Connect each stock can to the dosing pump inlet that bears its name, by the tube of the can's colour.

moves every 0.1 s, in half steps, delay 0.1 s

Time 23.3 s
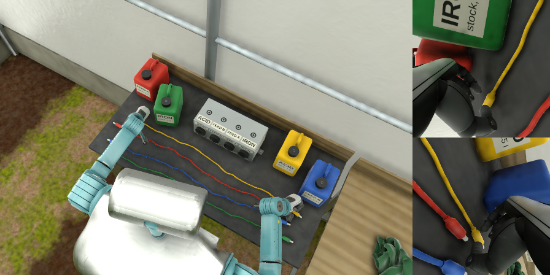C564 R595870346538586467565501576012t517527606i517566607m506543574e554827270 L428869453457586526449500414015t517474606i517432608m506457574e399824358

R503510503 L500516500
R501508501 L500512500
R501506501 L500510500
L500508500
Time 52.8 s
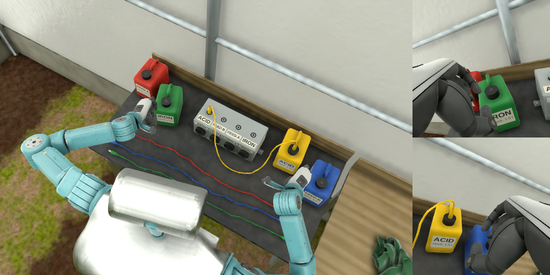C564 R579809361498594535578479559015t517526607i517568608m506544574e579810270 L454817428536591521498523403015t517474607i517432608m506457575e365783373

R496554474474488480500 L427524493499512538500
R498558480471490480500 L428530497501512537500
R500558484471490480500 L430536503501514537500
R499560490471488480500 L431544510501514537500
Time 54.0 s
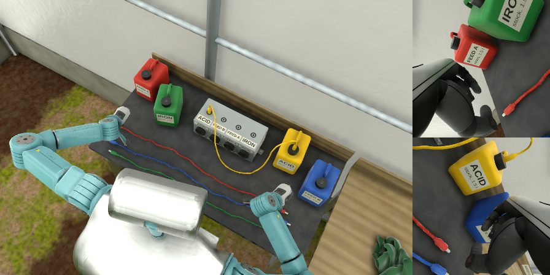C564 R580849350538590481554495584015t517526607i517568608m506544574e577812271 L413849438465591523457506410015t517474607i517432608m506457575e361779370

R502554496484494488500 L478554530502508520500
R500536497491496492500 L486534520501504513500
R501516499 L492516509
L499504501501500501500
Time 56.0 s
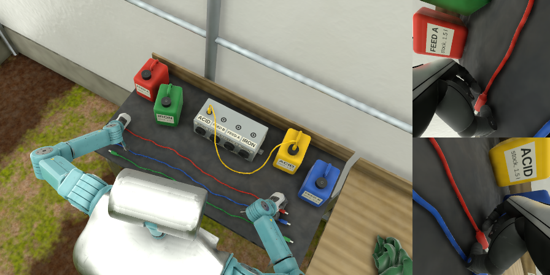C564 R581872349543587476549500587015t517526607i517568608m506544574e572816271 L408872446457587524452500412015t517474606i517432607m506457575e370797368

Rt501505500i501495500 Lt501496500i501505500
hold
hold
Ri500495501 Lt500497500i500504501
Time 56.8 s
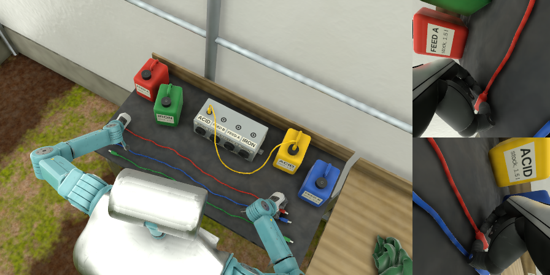C564 R581872349543587476549500587005t517531607i518560608m506544574e572816271 L408872446457587524452501412005t517468606i518440608m507457575e370797368

Ri500497500 Li500505500
Rt501503498i501496498m500500499 Lt501498498i501503498m500500499
Rt502508496i502491496m500500497 Lt501493496i501507496m500500497
Rt502512494i503488494 Lt501489494i502510494
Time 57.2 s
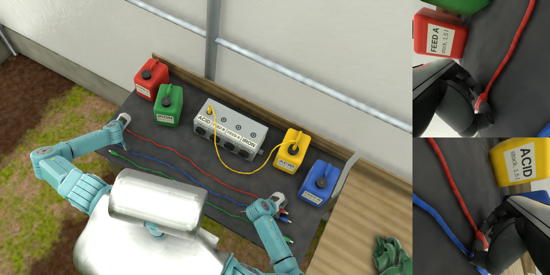C564 R581872349543587476549500587003t517533606i518558608m506544573e572816271 L408872446457587524452500412003t517467606i518442608m507457574e370796368

Rm500500497 Lt501490495i502509495m500500497
Rm500500497 Lt501489495i502511495m500500497
Ri497490494m500500497 Lm500500497
Rm500500497 Li502511494m500500497
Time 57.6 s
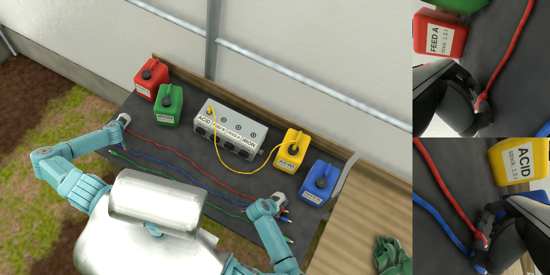C564 R582871350544587476549499587001t517534606i525556607m506544570e572816271 L408872446457587524452500412002t518466606i518442608m507457570e370797368

Rm500500497
Lm500500497
Rt501512494i502488494m500500497
Lm500500497
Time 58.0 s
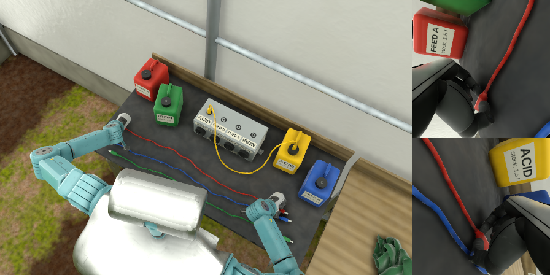C564 R581872349543587476548500588001t518534606i518557608m506544566e572816271 L408872446457587524452500412002t518466606i518442608m507457567e369796368

hold
Rm500501498 Lm500499498
hold
hold
R501496499 L500494500m500499498
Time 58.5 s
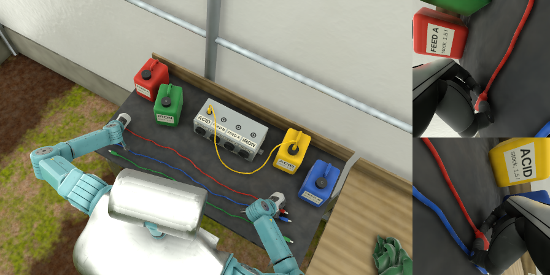C564 R581872349543587476548500588002t517534606i518557608m506545563e572816271 L408872446457587524452500412002t518466606i518442608m507456564e370796368

R501484499 L500482500
R497464503503502503500t501511494 L501468504500498494500t501492496i502509496
R490446506509504508500t501508496i502491495m500500499 L502460509501494486500t500495497i501506497e484468506
R484430512513506512500t501505498i501493497 L505456514501490477500t500495498i501505497e485466508
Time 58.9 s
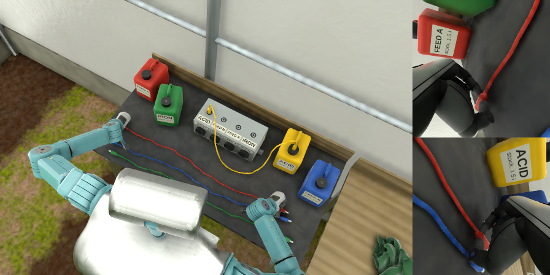C564 R581869350542587476549500587002t517534606i518557609m506545563e573815271 L408869446458587524452501412003t518466606i519442608m507455562e368794369

R476420518517506517500 L510452520502486472500
R467412524521508521500 L511452525502484466500
R462406526524510524500 L514452528501484465500
R458406532527510524500e500498524 L514454528502484463500
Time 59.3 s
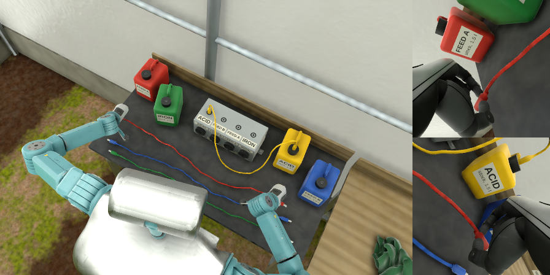C564 R576853353531594486553495584002t518533607i518557609m506545562e575813271 L411859449474594521462510408003t518466606i519442608m507455562e365788370

R458412534527510524500t500507497i501493496e498500531 L515458529502484463500
R459420539527510524500 L514460528502484463500
R461426543525510526500t500506497 L514462528502484463500
R462434550525512526500t501506497 L514464528502484463500
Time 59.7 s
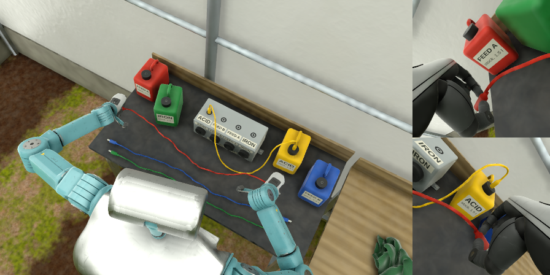C564 R566834361514599504561489579002t517534607i518557609m506545562e574814277 L415850455497598520477519405003t518466606i519442608m507455562e364785370

R461442556527510524500 L514466528503484465500
R462450560527510524500 L515468526503484465500
R465454563528510526500m500500501 L514468525502484463500
R466460567528510526500 L514468528502484463500
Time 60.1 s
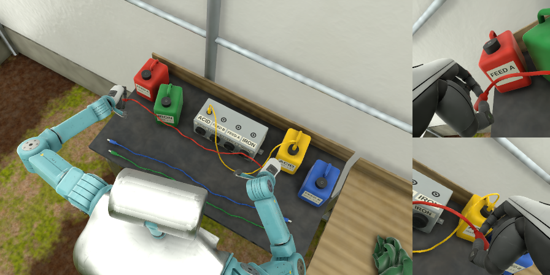C564 R558821373497597522569486571002t517534607i518557609m506545562e568816287 L419843461520595523494525403003t517466606i519442608m507455562e364786370

R465464572527510524500t501508496i502492495 L515468526502484463500
R466468573527512524500t501509495i502491494e462504542 L517470525502484463500
R466468573528512526500t501510495i502490494e462502539 L517470525502484463500
R463470573528510526500t501511494i502489493e479492537 L518470527502484463500
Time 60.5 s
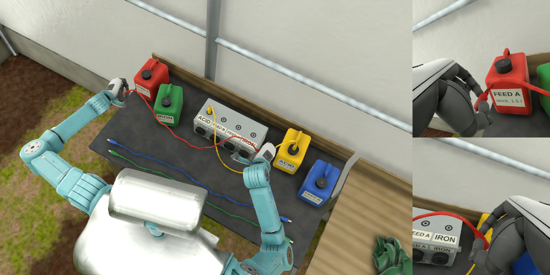C564 R550813389482589542577486563002t517534607i519557609m506545563e560817297 L423836467542587527512524404003t517466606i519442608m507455562e366789370

R463470576528510526500t501512494i502488493e501478537 L518470527502482463500
R463476579528510526500e512470538 L518470527502482463500
R463482581527510524500e508468539 L520470528503484465500
R467502586527510524500t502512494e484484533 L521470530503484465500
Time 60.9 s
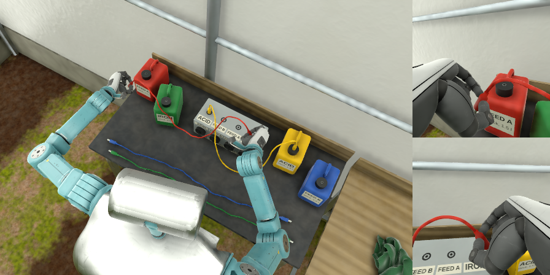C564 R542806406471574560584489554002t517534606i518557609m506545563e559813306 L428829472559573534530520407003t517466606i519442608m507455562e370796370

R471526588530510524500e457504524 L525470531502484463500
R481562575528512526500e444524507 L528476534502484463500
R494588559527512524500 L529478539502484463500
R503598540524510521500 L529488541502484466500
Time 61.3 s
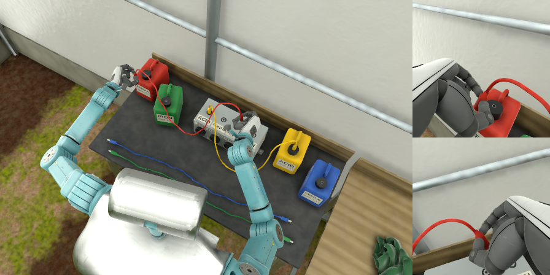C564 R536810424464555576589495546002t517534606i518557609m506545563e552812311 L433822479572555543544511411003t517466606i519442608m507455562e379803371

R508596525522508518500 L530498543502484469500
R509582513513504512500 L527514540500490479500
R508566509507502505500e483506499 L524522533501494489500i501506497
R505538506503502503500e497500503 L513518521t501496498
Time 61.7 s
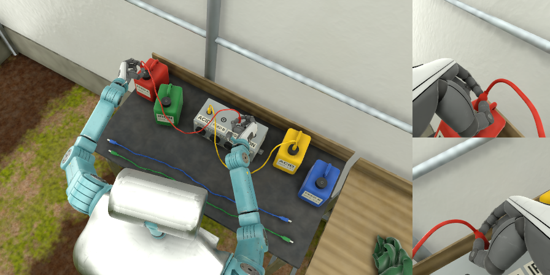C564 R537829431462538584591500541002t517534606i518557609m506545563e541818309 L440821488578538550554500416003t517466606i519442608m507455562e392809375

R501516501
Rt502511494
Rt501508496i501492495m500500499 L500500500
Rt501506498i501493497
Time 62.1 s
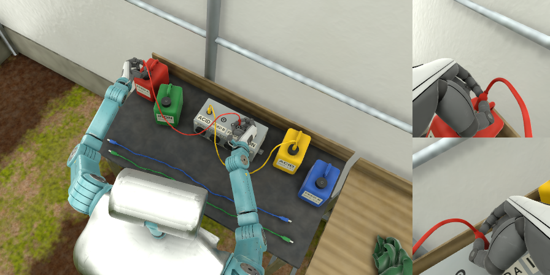C564 R538833432463537585592501540002t517534606i518557609m506545563e541818309 L441823491578537551555500417003t518466606i518442608m507455562e395810377

hold
hold
Rt501506497
hold
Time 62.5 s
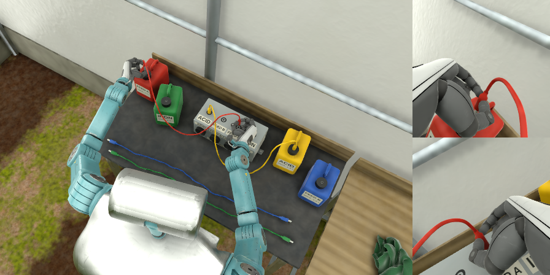C564 R538833432463537585592501540002t517534607i518557609m506545562e541818309 L441823491578537551555500417003t518466606i518442608m507455562e396810377

hold
R500502500501500499500 L499504499498500504500
R501508499504500499500 L499510499497500508500
R501512499 L499512499497500511500
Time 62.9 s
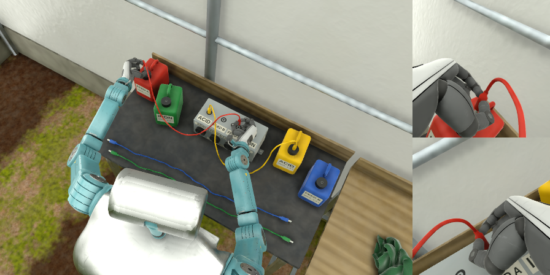C564 R538833432463537585592500540002t517534607i518557609m506545562e541818309 L441823491577538551555500417003t518466606i518442608m507455562e396810377

R501512499503500500500e503500497 L501514499497500511500
R501510499e507498499 L501514499
R503510500e508496500 L500512500497500503500
R500510500e504498502 L500510500
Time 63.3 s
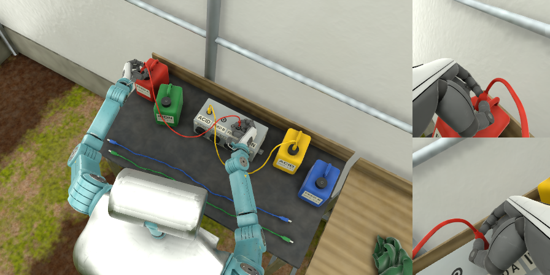C564 R538836432463535586592499540002t517534607i518557609m506545562e541819309 L441826491574544550555502417003t518466606i518442608m507455562e396810377

R500510500 L500508500
R500510500 L500510500
R500508500 L499510499
R500508500 L500508500
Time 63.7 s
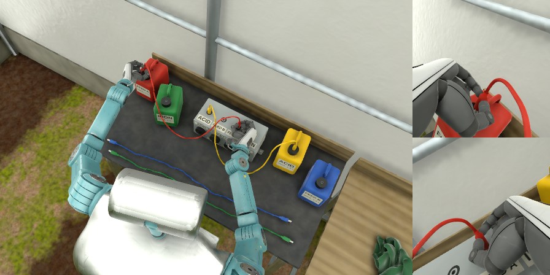C564 R538838432463535586592499540002t517534607i518557609m506545562e541818309 L441828491574545550555502417003t518466606i518442608m507455562e397810377

Ri502493495m500500501 L500508500t500495498i501507496
Rt501508497i502491495 Lt500493497i501508495
Rt501509496i502490494 Lt500492497i502509495
Rt501510495 Lt500491496i502510494
